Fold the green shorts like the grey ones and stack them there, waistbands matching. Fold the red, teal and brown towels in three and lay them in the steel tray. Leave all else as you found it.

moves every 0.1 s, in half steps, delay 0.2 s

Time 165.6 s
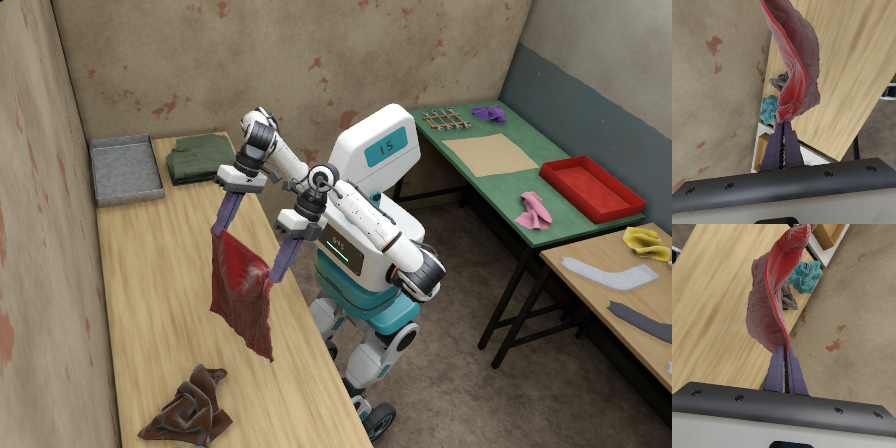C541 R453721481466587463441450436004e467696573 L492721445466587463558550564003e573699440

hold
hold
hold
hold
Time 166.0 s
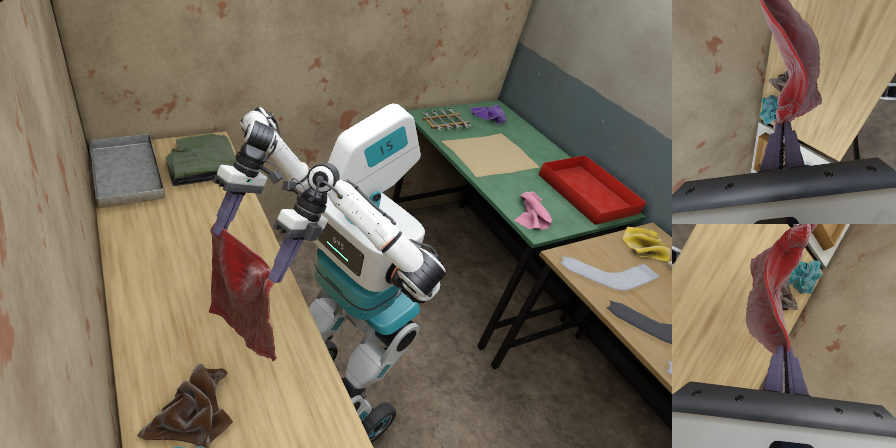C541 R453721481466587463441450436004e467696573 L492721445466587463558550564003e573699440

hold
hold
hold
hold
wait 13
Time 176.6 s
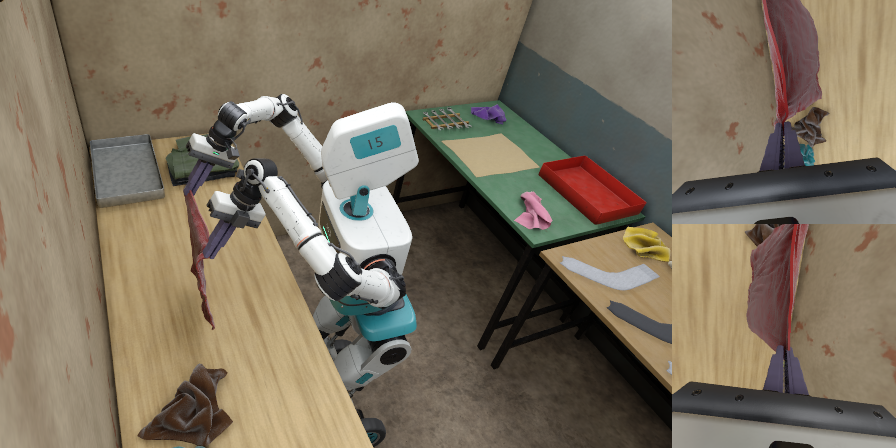C541 R421733530454587480420450466004e480702607 L447733471454587480580550534003e527706437

R467532487 L467532487e486514495
R471536490 L471534488e486516495
R475538492 L475538490e489518493
R479540492 L479542492e491518491
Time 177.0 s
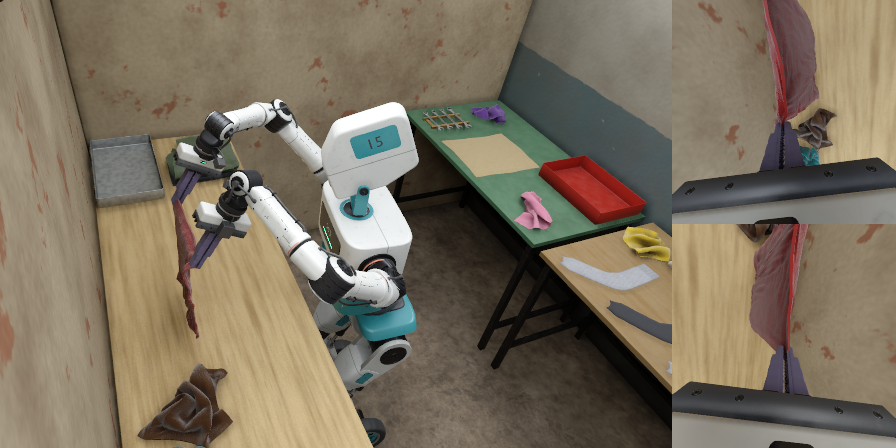C541 R413739527454587480420450466004e476705604 L439739468454587480580550534003e523709437

R485544493 L483544493500502498500
R486546495500500498500 L487544493
R488546495500500496500 L490546495502500496500
R496548498502502494500 L498548498502500496500
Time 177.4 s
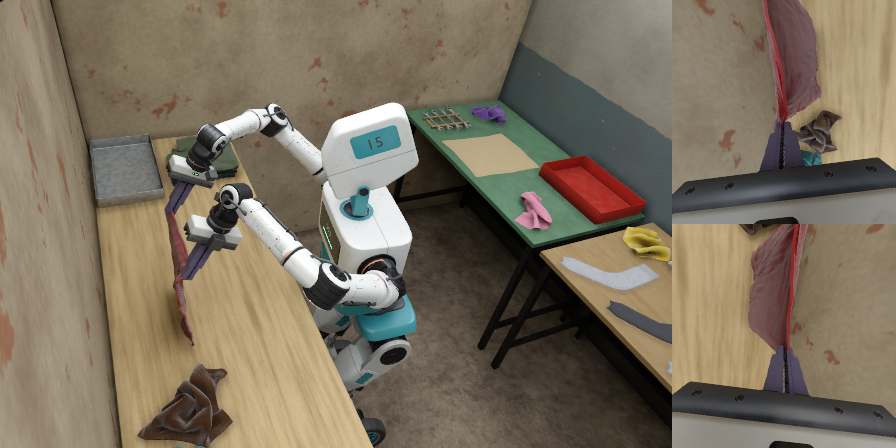C541 R408749525454587481420450466004e473709603 L434749466455587480580550534003e521713435

R506546502502500494500e496506504 L506546501502500494500
R519538508502500496500 L519538508502500494500
R531530515502500496500 L531532515502500494500
R535528517502500496500 L537528515502500494500
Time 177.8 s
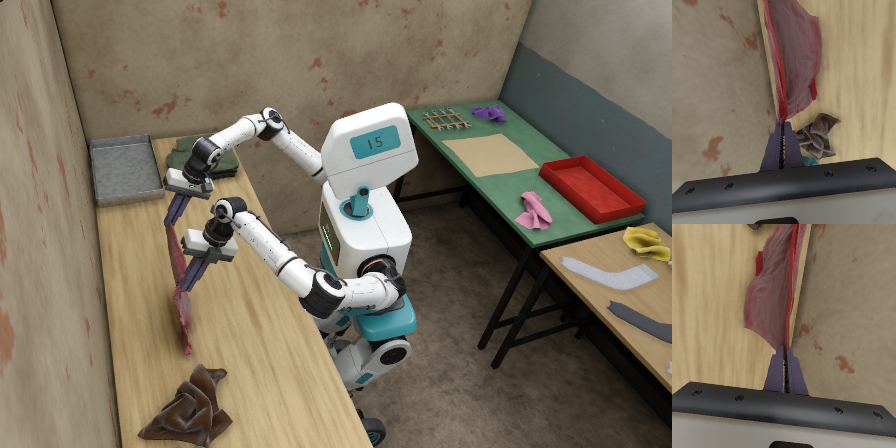C541 R407759525458589482418454465004e471712603 L433759465457589482581546535003e519717432

R537528515502500494500 L537528515502500494500e511500489
R535530515502500494500 L535530515502500494500e511500491
R533532515502500494500 L533532515502500494500
R533534515502500494500 L533534515502502494500
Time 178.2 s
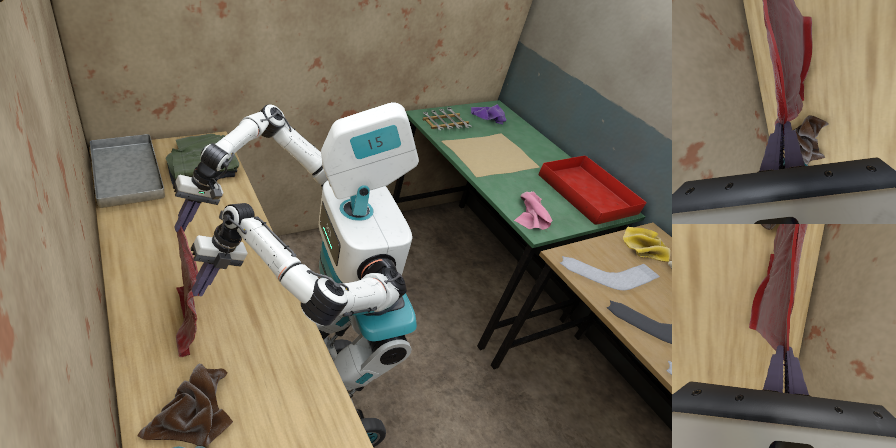C541 R415766528460590483417457464004e472712608 L440766468460590483583543536003e521719429

R533534515502500494500 L533532513502500494500
R533532515502500494500 L533532513502500494500
R533532515502500494500 L533534515501500494500
R533534513502500494500 L533534515501500494500
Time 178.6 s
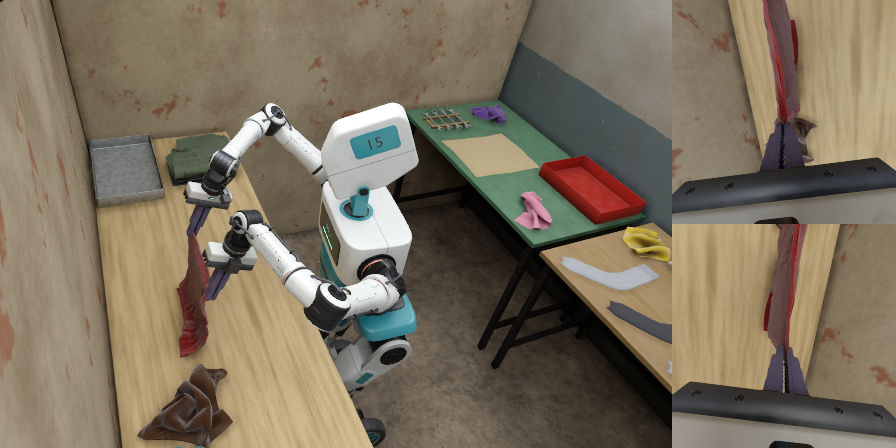C541 R422773531464592485416460464004e472713613 L448773472464592485584539536003e523720427

R533534513502500494500 L533532513502500494500
R533532515502500494500 L533532513505500492500
R533532515502500494500 L533532515503500492500e504502494
R533534515503500492500 L535534515503500492500
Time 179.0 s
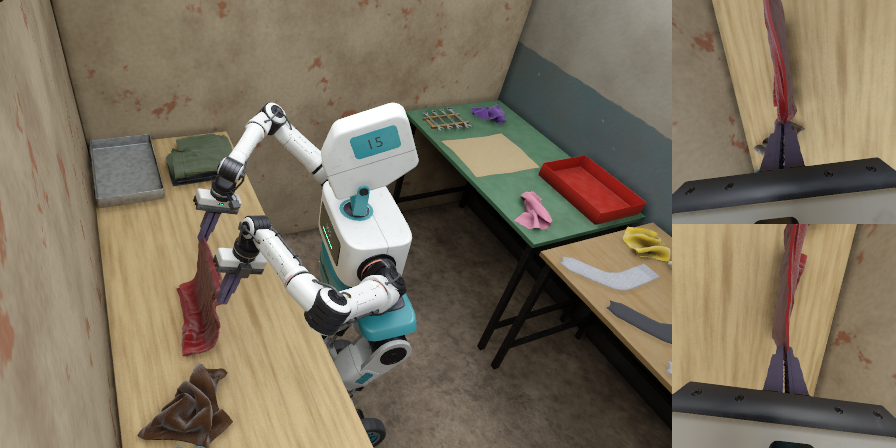C541 R429781534467593486414464463004e472715616 L455781475467593486586536537003e523722425

R533532515503500492500e501502508 L535532515503500492500
R535532513503500492500 L533532513503500492500
R535532513503500492500 L533532513503500492500
R533532515505500492500 L535532515505500492500
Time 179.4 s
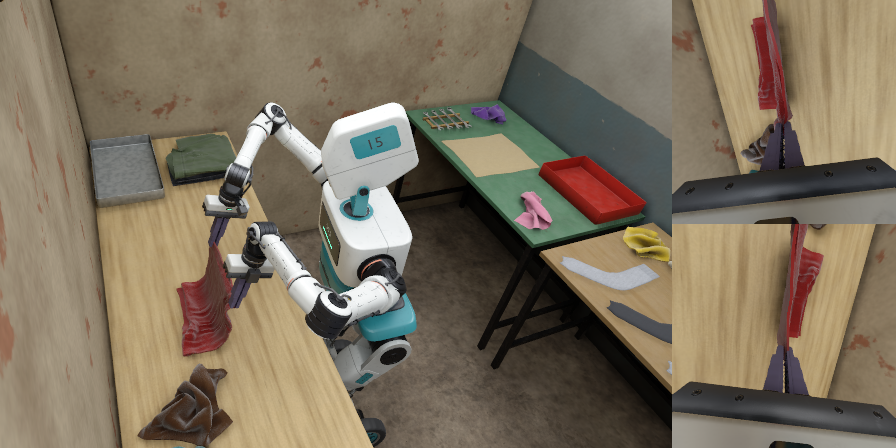C541 R437788538472595488413469463004e472716619 L462788478472595488588531537003e524723424

R533532515505500492500 L535532515505500490500
R535532515503500490500 L535532515505500490500
R535532515503500490500 L533532515505500490500
R533530515505500490500 L533530515503500490500
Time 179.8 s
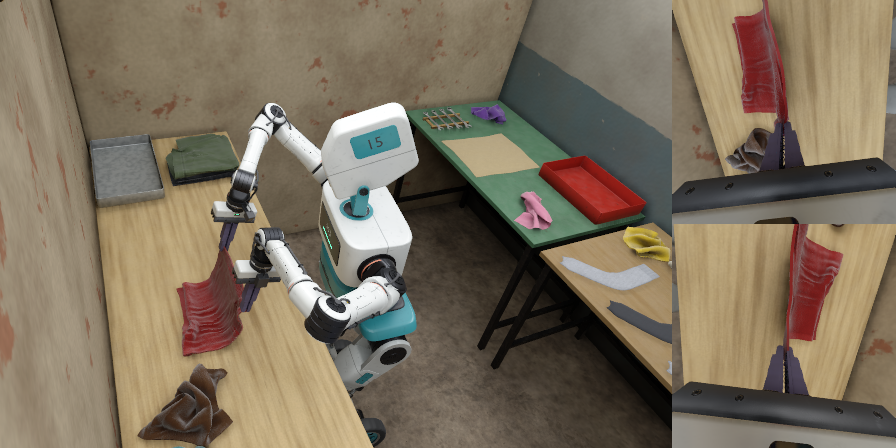C541 R444795541477597490411475462004e472717620 L470795481477597490589525538003e523726423

R533530515505500490500 L535530513503500490500
R533530515505500490500e498504500 L533530513505500490500e498506498
R531528515505500490500e498502500 L531528513505500490500
R527524510503500492500 L527524512505500490500
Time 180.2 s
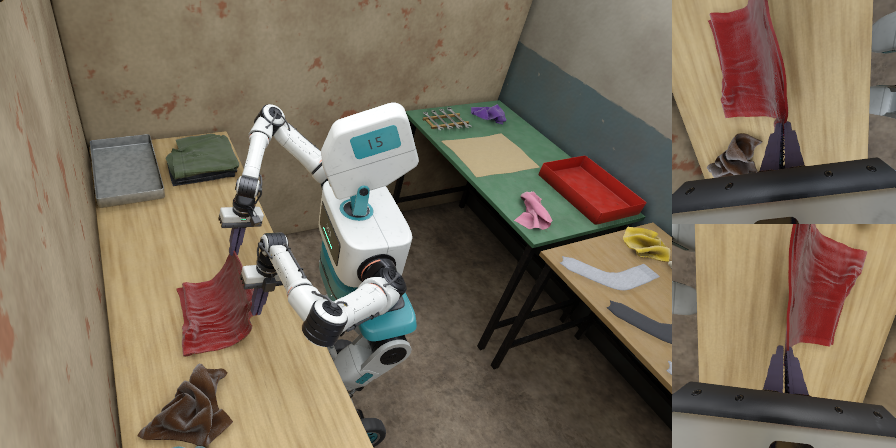C541 R452802544484598493410482461004e471720622 L477802484484598493591517539003e522729422

R521520510503502492500 L523520510503500492500
R517514507502500494500 L517514507502500494500
R512510505502500496500 L512510505502500496500
R506506502 L506506502
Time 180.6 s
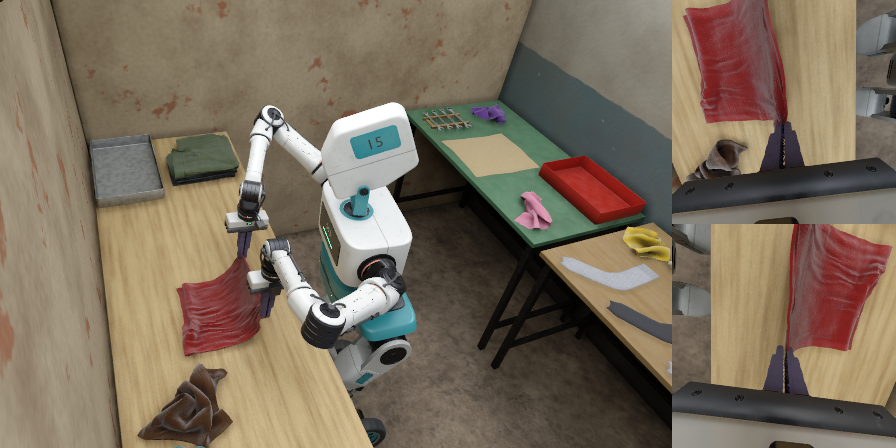C541 R458807547490599496408489461004e470721622 L483807487491599496591510539003e521730422

hold
hold
hold
hold
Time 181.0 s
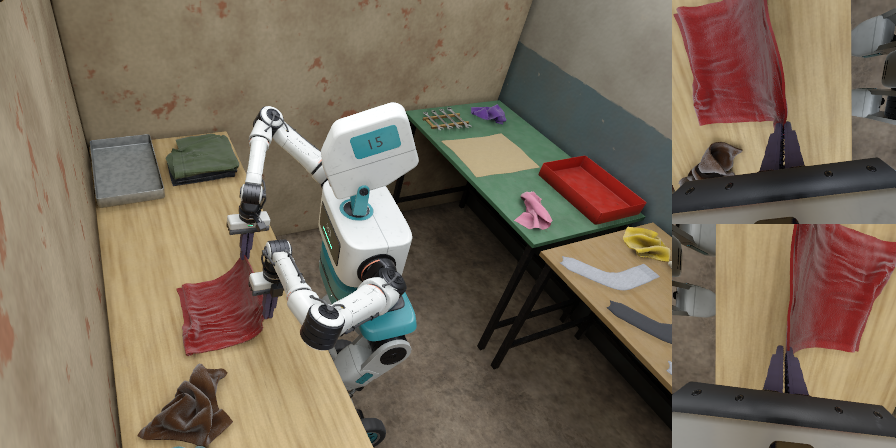C541 R459809547492600497408491461004e470721622 L485809488492600497592509539003e521731422

E503510
E512535
E522564
E529584
E529583
E521560
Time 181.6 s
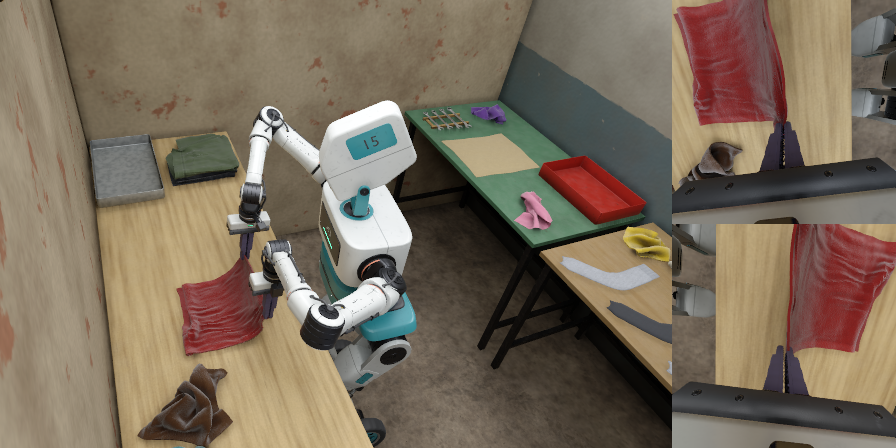C541 R459809547492600497408491461004e470721622 L485809487492600497592509539003e521731422

hold
hold
hold
hold
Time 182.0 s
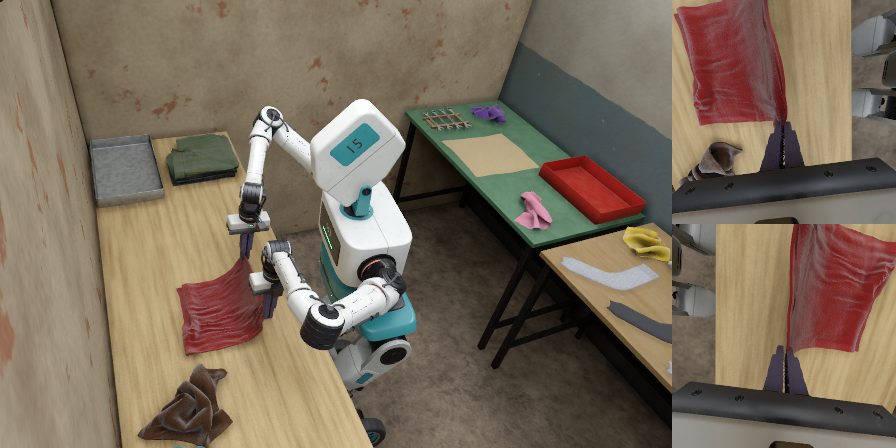C541 R459809547492600497408491461004e470721622 L485809487492600497592509539003e521731422

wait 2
R497494497 L497494497
R491486496500500502500 L491486496500500502500
R485478492497500503500 L485478494497500503500
R480472491497500505500 L480472491497500505500
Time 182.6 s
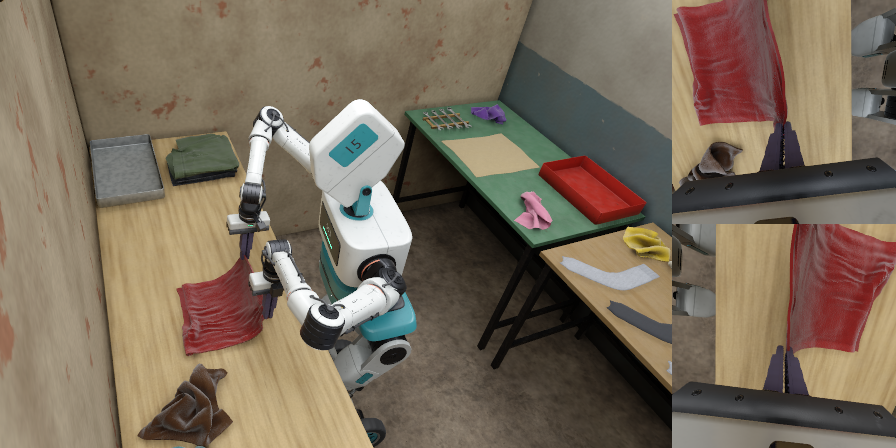C541 R459808547492600497408491461004e470721622 L485808487492600497592509539003e521731422

R474464490499500506500 L474464490497500505500
R471458485498500508500 L470458487496500507500
R467456482496500509500 L466456486496500509500
R465454483496500509500e510482494 L462452485498500510500
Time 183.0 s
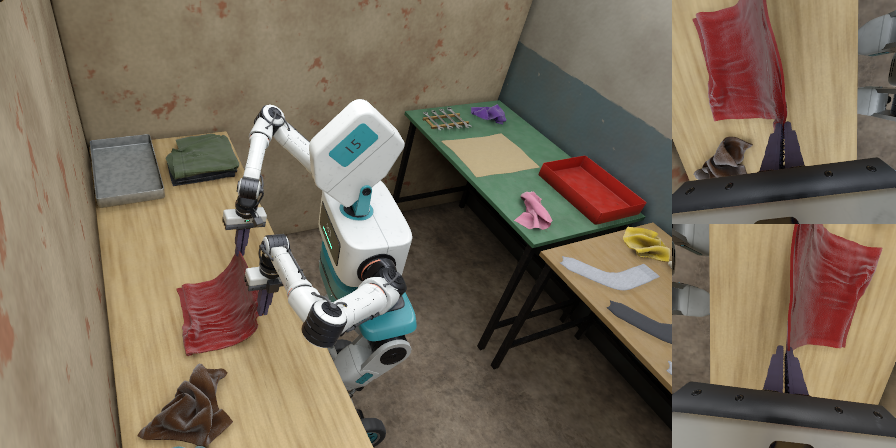C541 R455802545488599495409487461004e471719622 L480802485488599495591513539003e522728422

R463452483496500507500 L463452483496500507500
R463452483498500510500 L463454483496500509500e506480508
R461456483496500509500 L461456484496500509500e506480508
R461456484496500509500 L461456483496500509500
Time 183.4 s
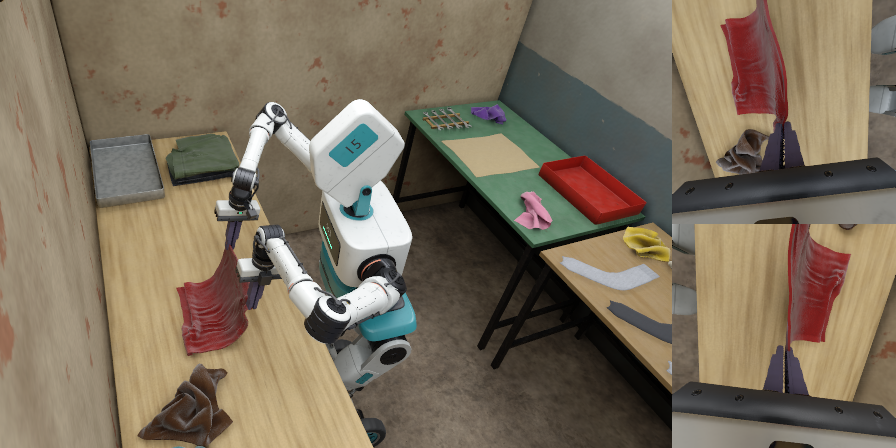C541 R447792541482598492410480462004e472716620 L472792482482598492590519539003e524725423

R459456482496500509500 L459456482496500509500
R459456482496500509500 L459456482495500511500
R459458482498500510500 L459458482496500509500
R457458482498500510500 L457458484496500509500
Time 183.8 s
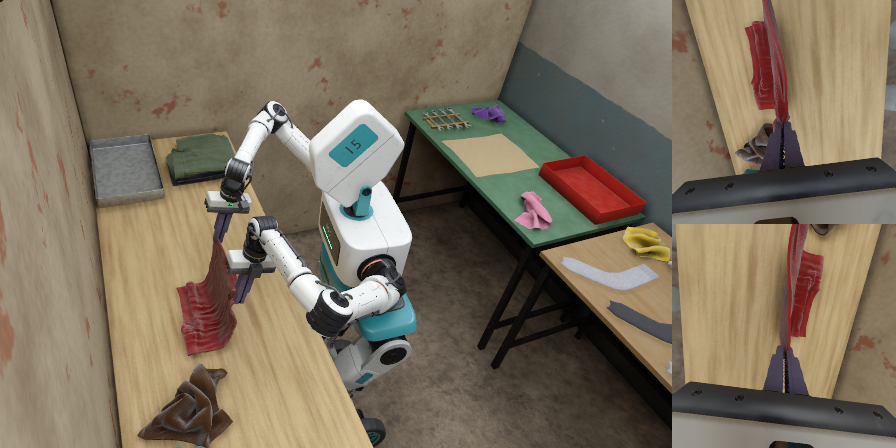C541 R439783538476597490411474462004e473714618 L465783479477597490589525538003e524722425

R455460481496500509500 L455460481496500509500
R455460483496500509500e502488484 L457460482496500509500e500486510
R457460482496500509500 L457460482496500509500e499484512
R457458482496500509500 L457458482495500511500
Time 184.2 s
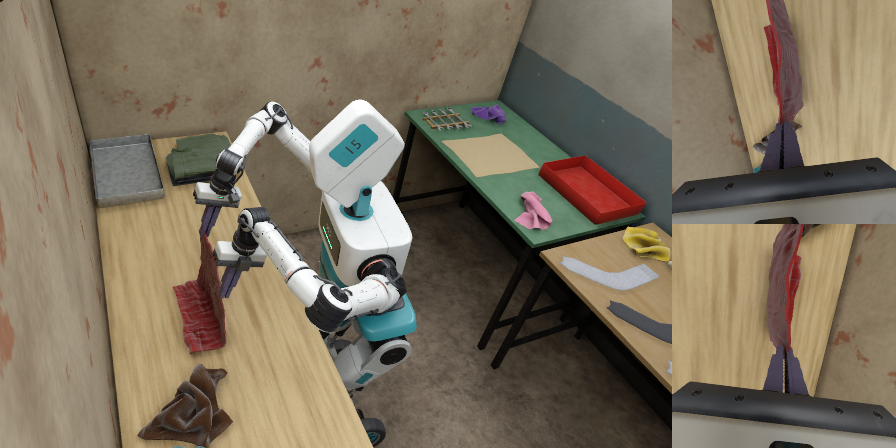C541 R429773533469594487413466463004e473713614 L454773474469594487587533537002e523720427

R457458482496500509500 L457458482496500509500
R459458482496500509500 L457458482496500509500
R461458483496500509500 L459456482496500509500
R461454484496500509500 L461454483495500511500
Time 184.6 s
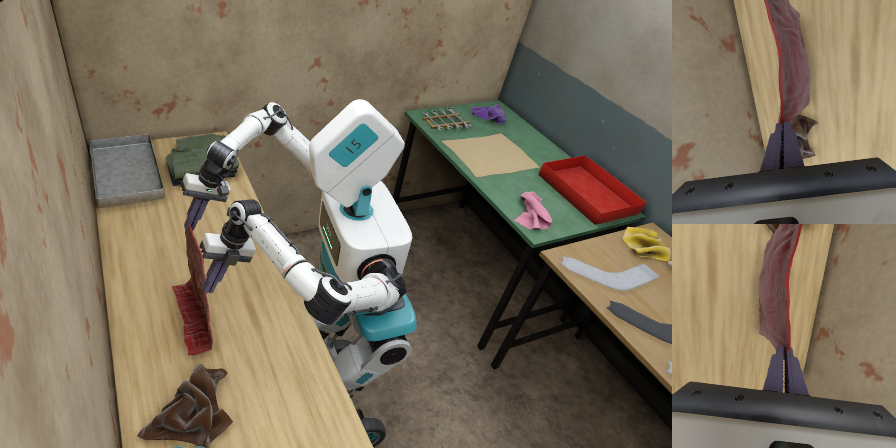C541 R420765530464592484415461464004e473711609 L446765471464592484585539536002e522717430

R463452483496500509500 L462454485495500511500
R462452485498500510500 L462452485496500509500
R464454485498500510500 L464454485498500510500e498484518
R468456486496500509500 L468456486498500510500
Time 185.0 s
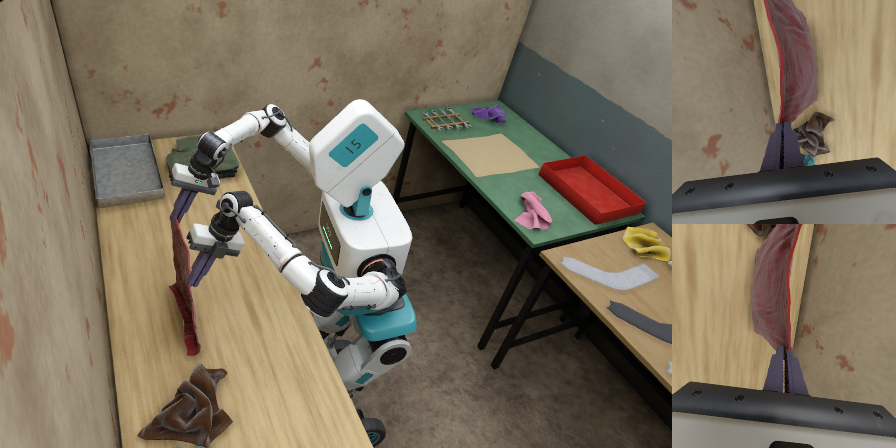C541 R411753526458589481418454466004e473710604 L436754466457588481581547535002e520715433

R474462488496500509500 L474460490496500507500
R478468491496500507500 L480468491496500507500
R483476494 L483476494
R491484496499500504500 L489484495499500504500
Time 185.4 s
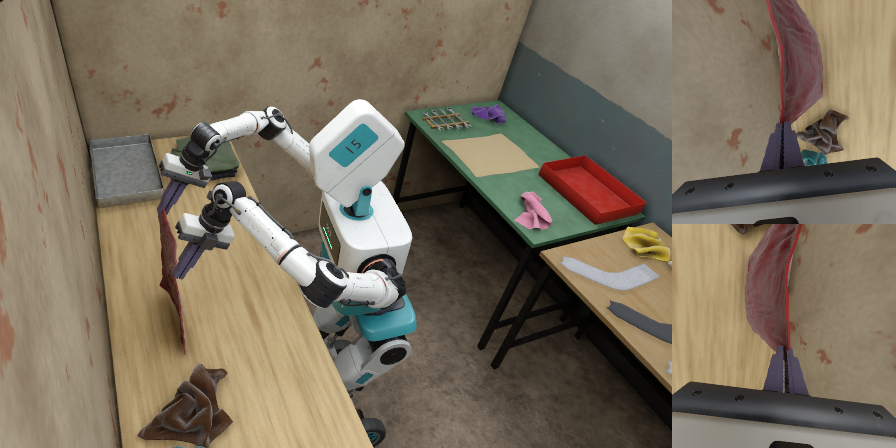C541 R404745523453586480421449466004e473708598 L430745464453586480579551534002e519712438

R497492497 L494492499
R498496500
hold
hold
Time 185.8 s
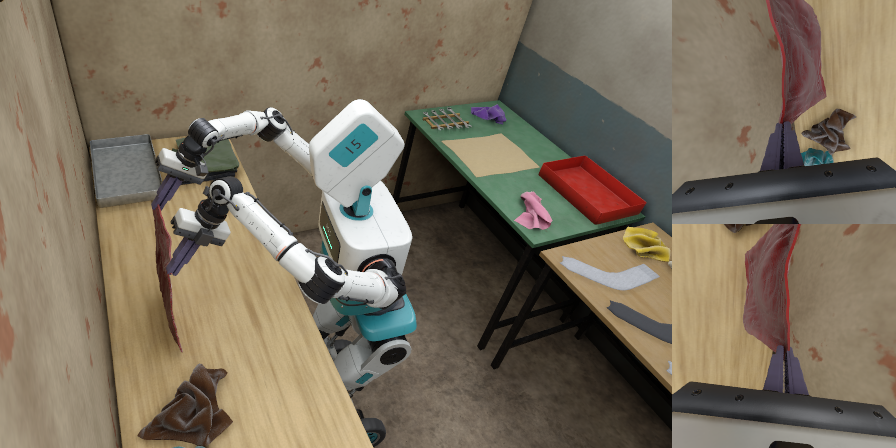C541 R401740522450584479423446467004e473708596 L426740462450584479577554533002e519711439

hold
hold
hold
hold
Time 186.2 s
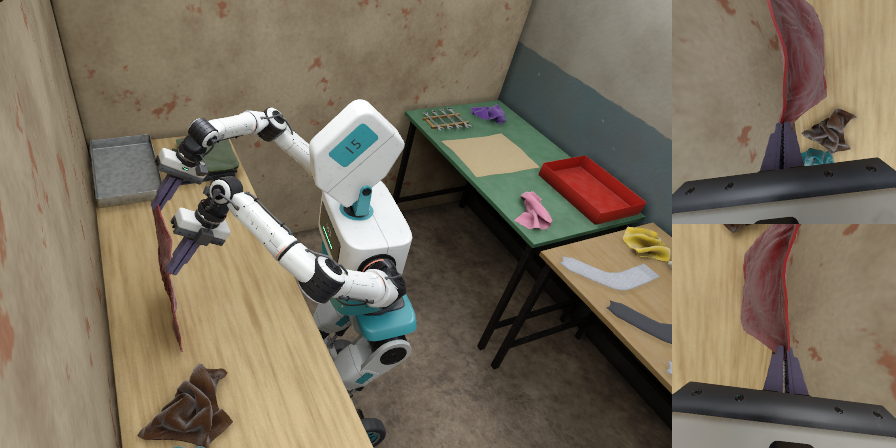C541 R401740522450584479423445467004e473708596 L426740463450584479577554533002e519711439

hold
hold
hold
hold
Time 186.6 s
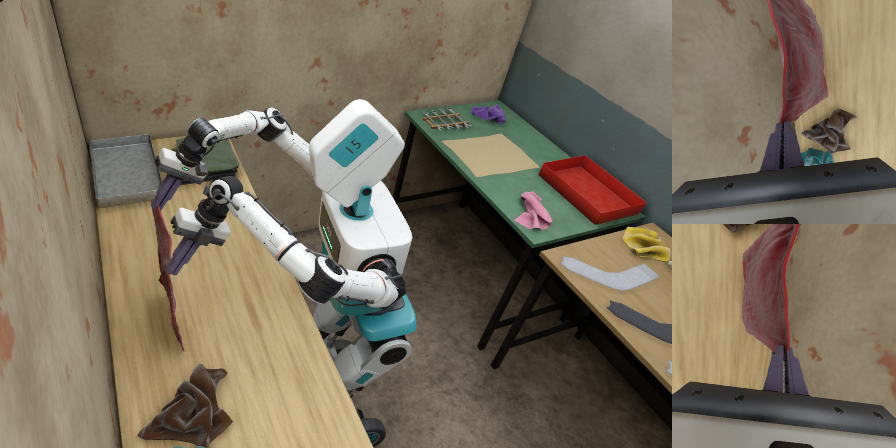C541 R401740522450584479423445467004e473708596 L426740463450584479577554533002e519711439

hold
hold
hold
hold
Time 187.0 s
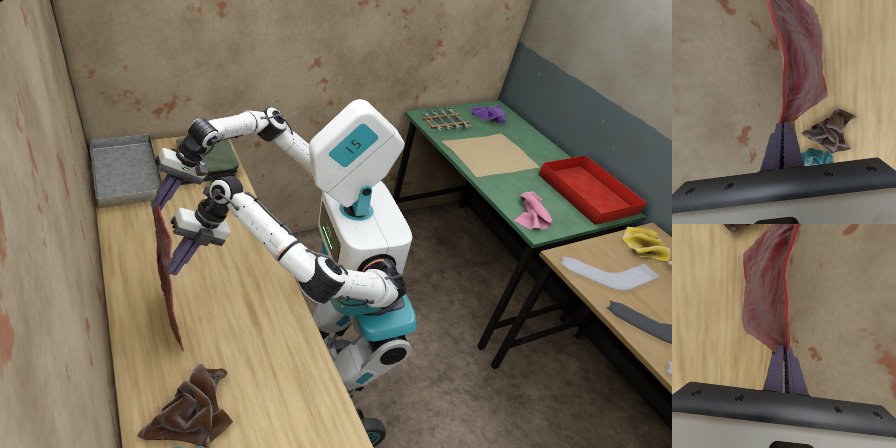C541 R401740522450584479423445467004e473708596 L426740463450584479577554533002e519711439

R502506500 L502506500
R504514501500500498500 L504514501
R509522504501500496500 L510522502500500498500
R515530508503500495500 L517528506501500494500
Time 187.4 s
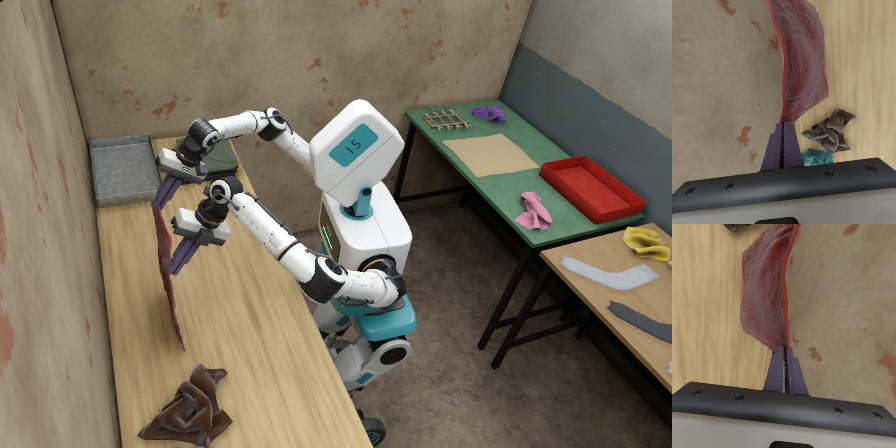C541 R401741522450584479423445467004e473708596 L426741463450584479577554533002e519712439

R524532512503500495500 L526532510501500494500
R534532514501500494500e506494526 L532532514504500493500
R539528516501500494500e510494529 L539528517504500493500
R543524518504500493500 L543524518504500493500e516498485
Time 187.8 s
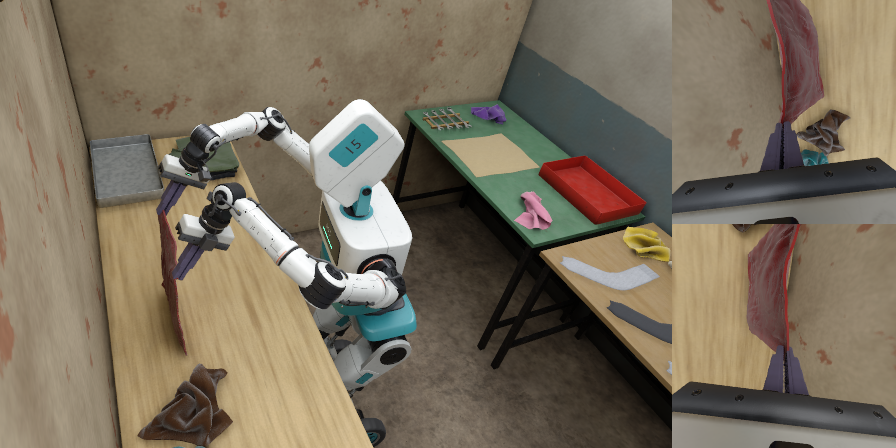C541 R405747523453586480421449466004e472709600 L430747464453586479579552534002e519713436

R545524519504500493500 L543522518503500495500
R545522519502500492500 L545524519502500492500
R543526518502500492500 L543526518502500492500
R541528518504500493500 L541528518504500493500
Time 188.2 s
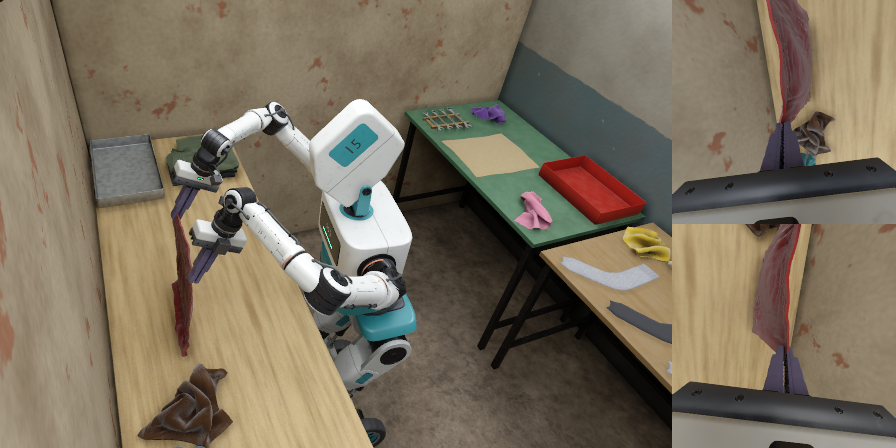C541 R414752527457588482419453465004e474708606 L439752468457588482581547535002e522714432

R541530516504500493500 L539532516504500493500
R539532516504500493500 L539532516504500493500
R537534517504500493500 L539532517502500492500e508502492
R537534517502500492500 L537534517502500492500e508502492
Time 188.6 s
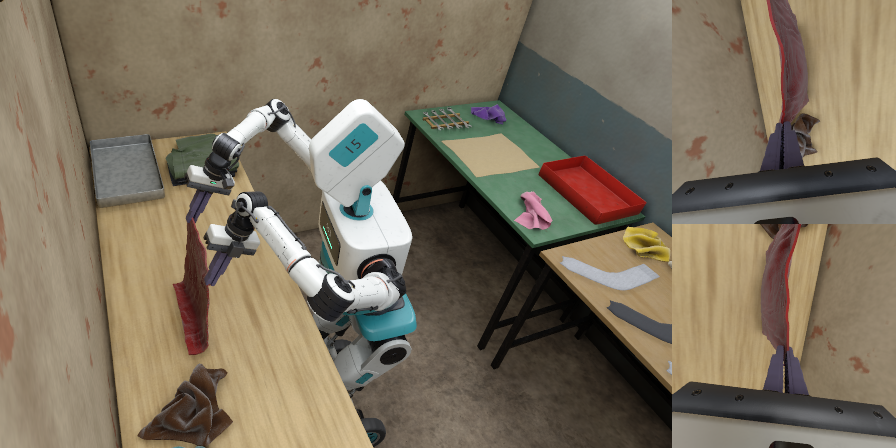C541 R423759531461591483417458464004e475708612 L448759472461591483583542536002e524715429

R538534515502500492500 L535536517504500493500e506506491
R536534515504500493500 L536536515504500493500
R536536515504500493500 L536536515504500493500
R536536515504500493500 L537536517504500493500
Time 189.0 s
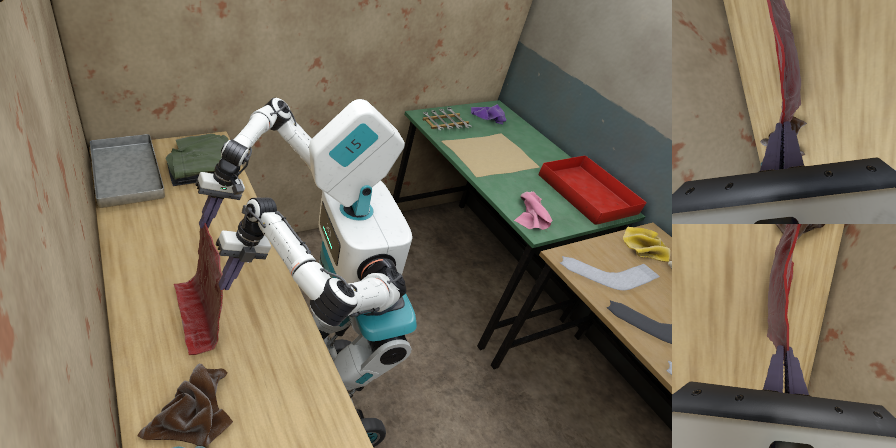C541 R430765534465592485415462464004e476710616 L456765475465592485585538536002e526716427

R535536517504500493500 L537536517502500490500
R535538517502500492500e503504513 L536536515502500490500
R536538515502500490500 L536536515504500491500
R536536515504500491500 L536536515504500491500
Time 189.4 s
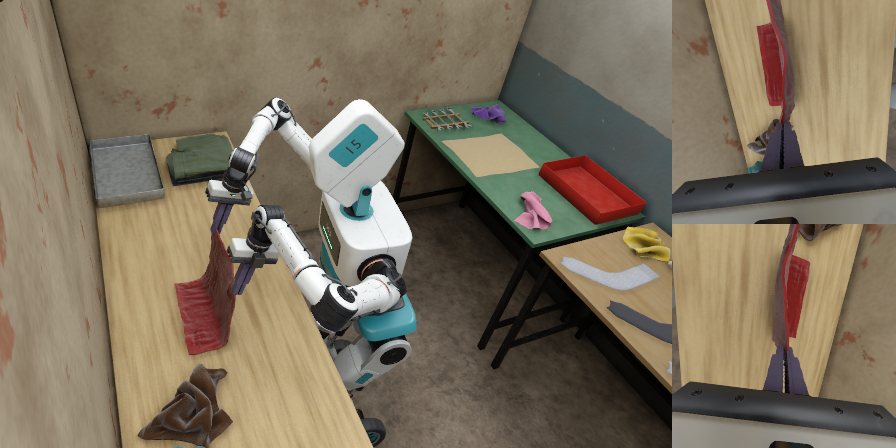C541 R439774538470595488413468463004e476712620 L465774479471595487587532537002e526718426

R536536515504500491500 L534538514504500491500
R534538514504500491500 L534538514504500491500
R534538514505500489500 L536536515505500489500e499508496
R534538514505500489500 L536538515505502489500e499506496
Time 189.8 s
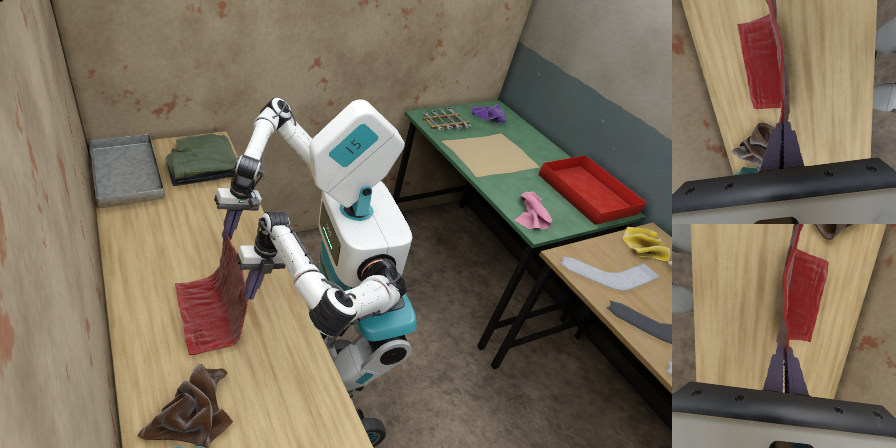C541 R447782541476597490411474462004e476713622 L472783482477597490589525538002e526721424

R533538516505500489500 L533538516505500489500
R534538514505500489500 L534538514505500489500
R534538514505500489500 L532538514505500489500
R532538514504500491500 L532538514507500489500
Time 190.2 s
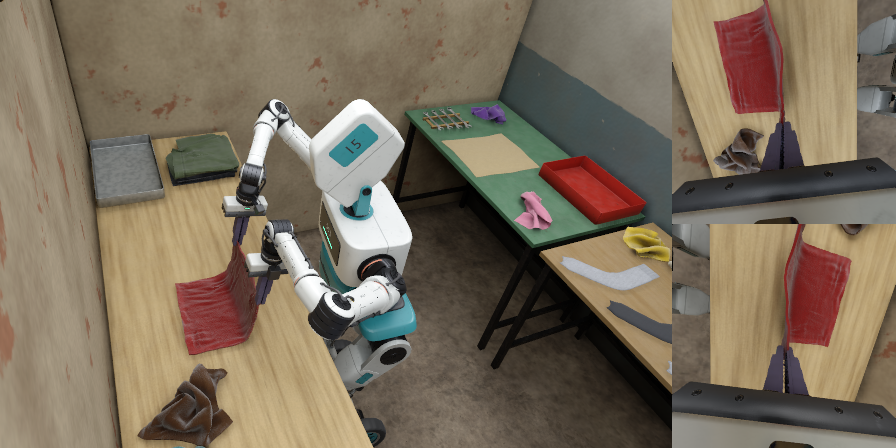C541 R455791544484598493409483462004e474715623 L480791485484599493591517539002e525723423

R528534511504500491500 L528534513504500491500
R522528509504500491500e497504497 L522528509504500491500
R517520508 L517520508504500493500
R511512505501500496500 L513514505
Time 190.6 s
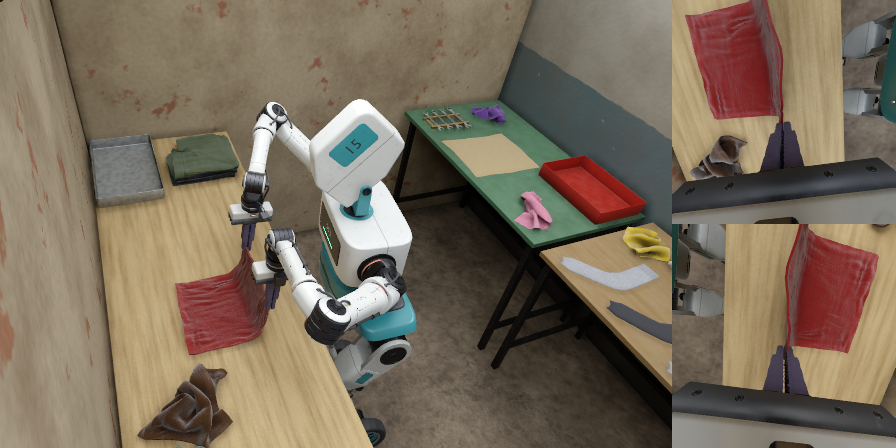C541 R462799547491600497408491461004e472718623 L487799488492600496592509539002e523727422

R506508501 L506508501500500498500
R502504500
L500500500
hold
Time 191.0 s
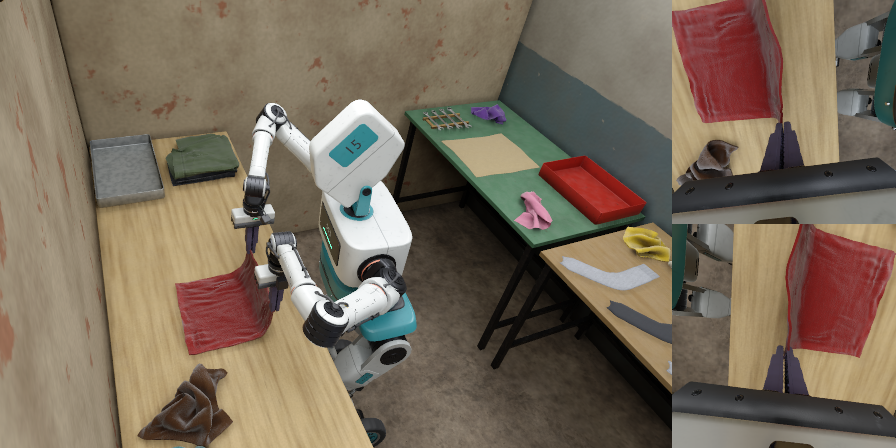C541 R464803548495600498408494461004e472719623 L490803489495600498592505539002e523728422

hold
hold
hold
hold
